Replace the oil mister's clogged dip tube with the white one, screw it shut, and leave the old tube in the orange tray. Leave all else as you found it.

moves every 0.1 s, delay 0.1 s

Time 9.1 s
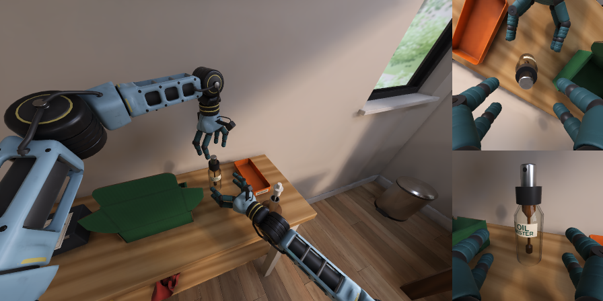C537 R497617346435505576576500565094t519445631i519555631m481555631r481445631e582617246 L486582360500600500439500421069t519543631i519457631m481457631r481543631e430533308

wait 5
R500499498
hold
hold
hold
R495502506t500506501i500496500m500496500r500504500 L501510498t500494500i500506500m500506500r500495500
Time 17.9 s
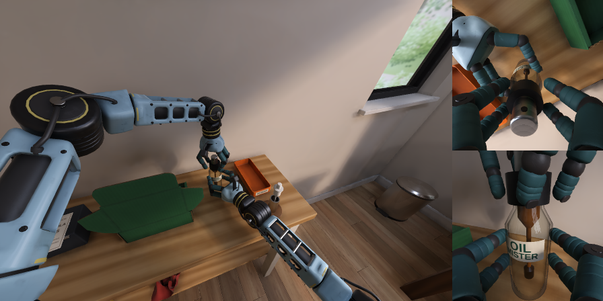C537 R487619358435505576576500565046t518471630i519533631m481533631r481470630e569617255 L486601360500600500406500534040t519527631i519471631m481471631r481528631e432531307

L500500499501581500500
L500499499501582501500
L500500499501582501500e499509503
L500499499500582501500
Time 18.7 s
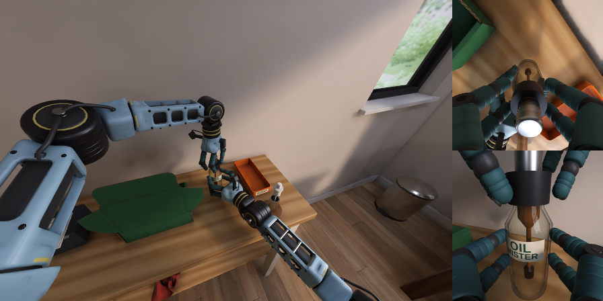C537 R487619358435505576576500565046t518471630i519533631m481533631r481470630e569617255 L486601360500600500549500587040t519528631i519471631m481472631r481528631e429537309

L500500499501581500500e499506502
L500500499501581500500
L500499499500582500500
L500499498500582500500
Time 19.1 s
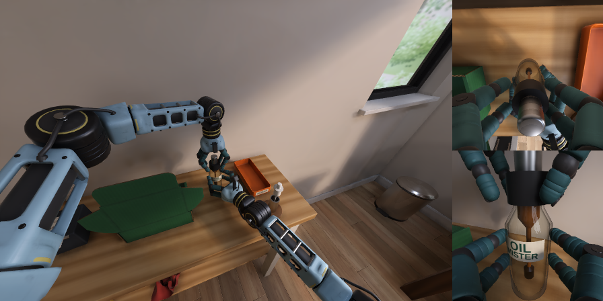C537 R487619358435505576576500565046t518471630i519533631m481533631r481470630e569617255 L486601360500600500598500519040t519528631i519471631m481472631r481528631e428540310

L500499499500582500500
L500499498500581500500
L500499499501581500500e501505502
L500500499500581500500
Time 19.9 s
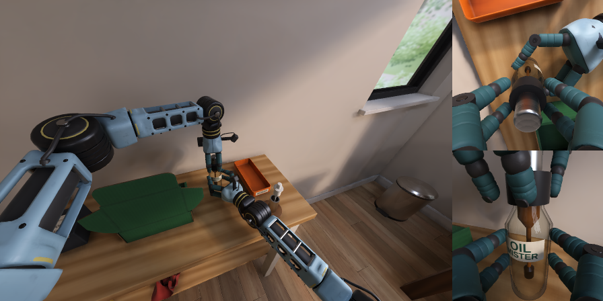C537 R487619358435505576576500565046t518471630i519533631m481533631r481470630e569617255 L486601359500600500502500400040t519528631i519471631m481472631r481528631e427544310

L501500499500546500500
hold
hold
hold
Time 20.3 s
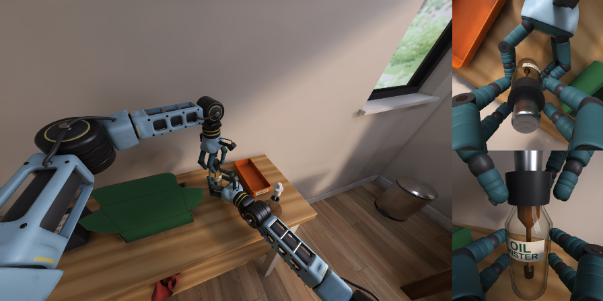C537 R487619358435505576576500565046t518471630i519533631m481533631r481470630e569617255 L486601360501600500446500416040t519528631i519471631m481472631r481528631e427545311

hold
hold
Lt500496500i500505500m500505500r500496500
hold
Lt500496500i500505500m500505500r500496500
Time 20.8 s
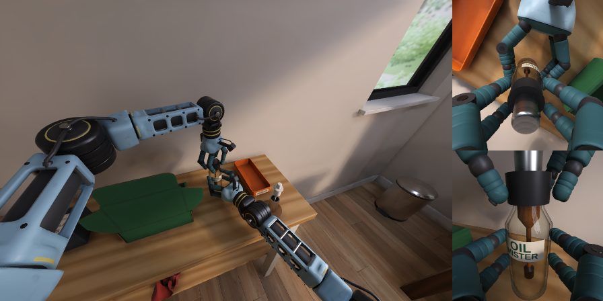C537 R487619358435505576576500565046t518471630i519533631m481533631r481470630e569617255 L486601359500600500443500417036t519526631i519474631m481474631r481527631e427545311

Lt500496500i500505500m500505500r500496500
Lt500496500i500501500m500505500r500496500
Lt500496500i500499500m500505500r500496500
Lt500496500i500499500m500499500r500496500
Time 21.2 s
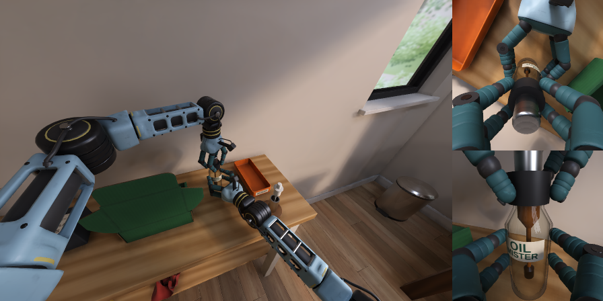C537 R487619358435505576576500565046t518471630i519533631m481533631r481470630e569617255 L486601360500600500444500417029t519521631i519476631m481479631r481521631e427545311

L500499498501498500500t500501500m500499500r500496500
L500499499501489500500r500496500
L500499499500477500500r500496500e503496500
L500499499500458500500t500496499i500508498m500507498r500495498
L500499499500442500500t500487496i500520493m500520493r500483493
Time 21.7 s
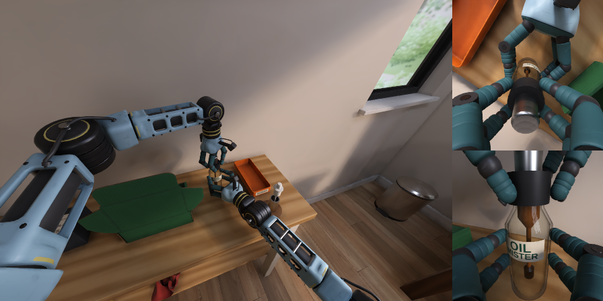C537 R487619358435505576576500565046t518471630i519533631m481533631r481470630e569617255 L486601360500600500451501413031t519522631i519475631m481478631r481518631e427545311

Rt500530490i500451474m500451474r500545478 L500499499500430500500t500480492i500530487m500529487r500474487
L500499499500425500500t500476489i500536482m500531483r500468482
L500498499500422500500t500474487i500539478m500532480r500467478e503494499
L500498499500422500500t499472485i500542474m500535477r500465475
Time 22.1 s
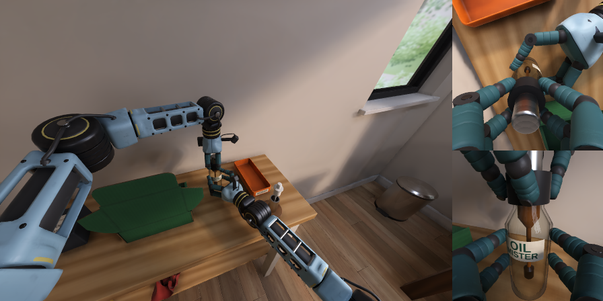C537 R487619358435505576576500565046t518471630i519533631m481533631r481470630e569617255 L486601359500600500515500401025t519519630i519478630m481485630r481513629e427543310

L500498499500421500500t499471484i500543472m500536475r500464474
L500498499500421500500m500535476r500465475
L500498499500421500500t499471485
L500498499500421500500e504492499
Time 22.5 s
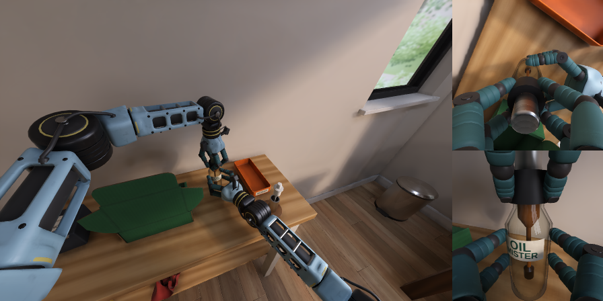C537 R487619359435506576576500565046t519471630i519533631m481533631r481470630e569617255 L486601359500600500583500445024t520519629i519478630m481486629r481511629e427542310

L500498500500421500500
L499498500500421500500
L499498500500422500500
L499498499500422500500
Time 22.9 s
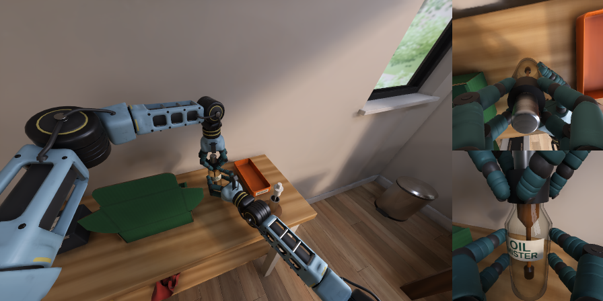C537 R487619359435506576576500565046t518470630i519533631m481533631r481470630e569617255 L487601359501600500597499525024t520519629i519478630m481486629r481511629e428539310

L499498499500421501500e505491498
L499498499500421501500
L499498499500421500500
L499498499500421500500
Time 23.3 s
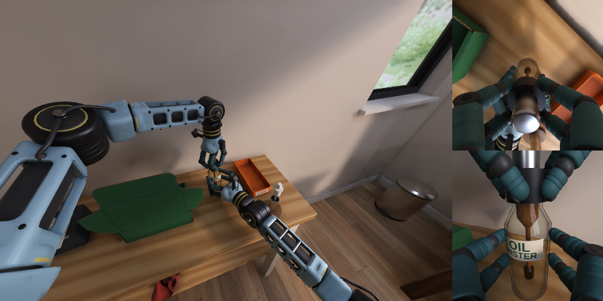C537 R487619358435506576576499565046t518470630i519532631m481532631r481470631e569617255 L487601359500600500546500589024t520519630i519478630m481486629r481511629e429537309

L498498498500421500500
L498498498500421500500e506489497
Ri500453475 L499498498500422500500
L499498498499422500500
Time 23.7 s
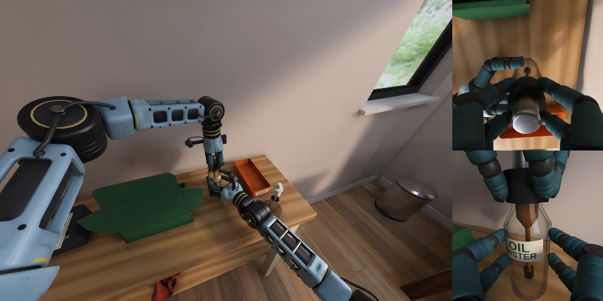C537 R487619358435505576576499565046t518470630i519532631m481532631r481470631e569617255 L487601360501600500465500594024t520519629i519478630m481486629r481511629e430535308

L499498498499421500500
L499498498499421500500t498471485i501544471m501534477r501466476
L499498498500421500500
L500498498500425501500
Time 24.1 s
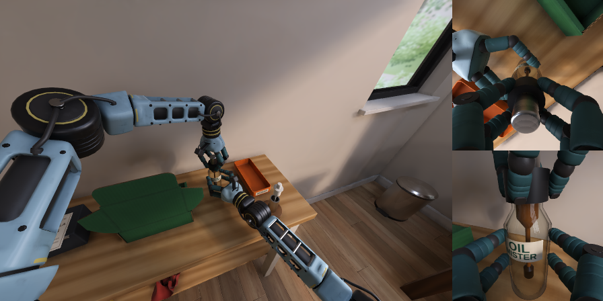C537 R487619358435505576576499565046t518470630i519532631m481532631r481470631e569617255 L486601360501600500407501536024t520519629i519478630m481486629r481511629e431531307

L500498498500445500500i501543472m501535477r501466476
L500498498500467500500
hold
hold
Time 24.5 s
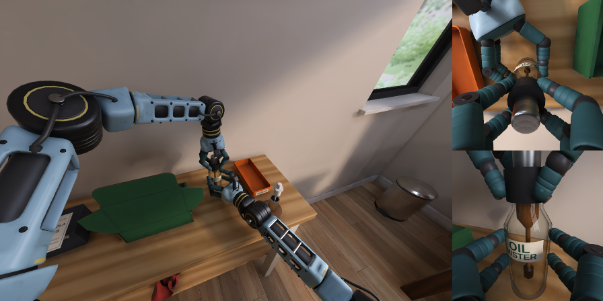C537 R487619358435505576576500565046t518470630i519532631m481532631r481470631e569617255 L486601360501600501404501472024t519519630i519478630m481486629r481511629e433529306

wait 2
Lt499478490i501535481m501528484r501473484
Lt500492497i500513496m500510496r500490496
Lt500501500i500499500m500499500r500501500
L501499498500505501500t500503500i500497500m500497500r500503500
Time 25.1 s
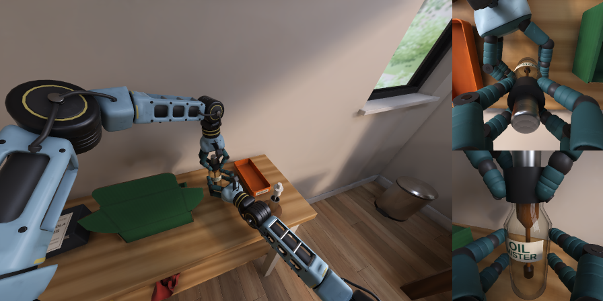C537 R487619358435505576576500565046t518470630i519532631m481532631r481470631e569617255 L486601360501600501406501467025t520519630i519478630m481485629r481512629e433529306

L501499498500525501500t500505500i500496500m500496500r500504500
L501499498500549501500t499508501i500494500m500490501r500513501e500506503
L500499498500567500500i500494500m500487501r500516501
L500500498500577500500t499503501i500496500m500487501r500511501
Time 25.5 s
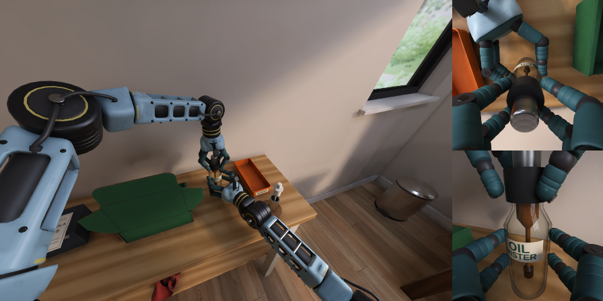C537 R487619358435505576576500565046t518470630i519532631m481532631r481470631e569617255 L486600360500600501401500486036t520525630i519472631m481481630r481518630e433529307

L500500498500580500500i500501501m500494501r500505501
L500500499500581501500i500502500m500499500
L500499499500581501500m500502500
L500499499500582501500
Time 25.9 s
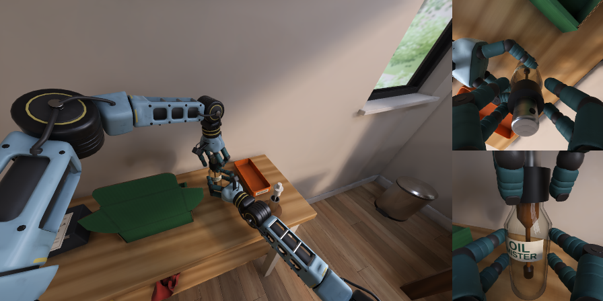C537 R487619358435505576576500565046t518470630i519532631m481532631r481470631e569617255 L486601360501600500423500563041t519528631i519470631m481470631r481528631e431533308

L500499499500582500500i500501500e499508503
L500499499500582500500
L501500499501581500500
L501500498501581500500
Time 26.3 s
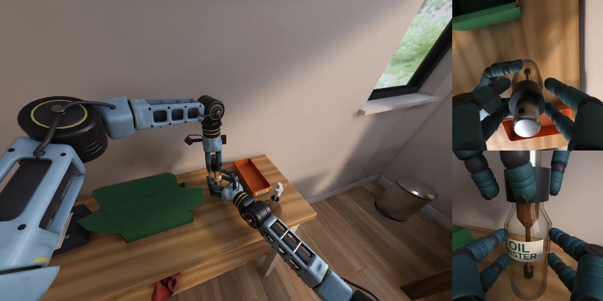C537 R487619358435505576576500565046t518470630i519532631m481532631r481470631e569617255 L486600360500600500499500600040t519528631i519472631m481472631r481528631e430535309

L500499498501581500500
L500500498500582500500
L500499499500582500500
L500499499500582500500e500507502
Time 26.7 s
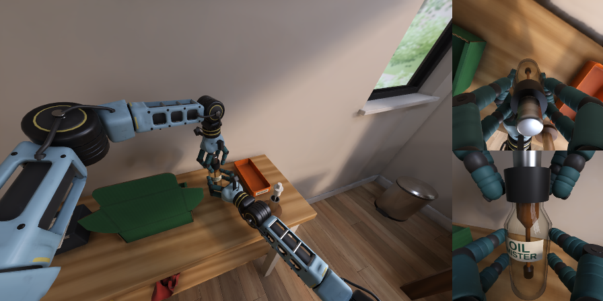C537 R487619358435505576576500565046t518470630i519532631m481532631r481470631e569617255 L486601359500600500576500566040t519528631i519472631m481472631r481528631e428538309

L500499499500581500500
L500500499501581500500
L500500499501581500500
L500500499500582500500
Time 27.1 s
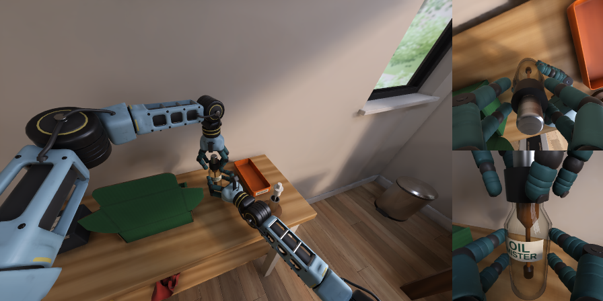C537 R487619358435505576576500565046t518470630i519532631m481532631r481470631e569617255 L486600360500600500599500485040t519528631i519472631m481472631r481528631e428540310

L500499499500582500500
L500499499500582500500e501504501
L500499499501581500500
L500499499501581500500
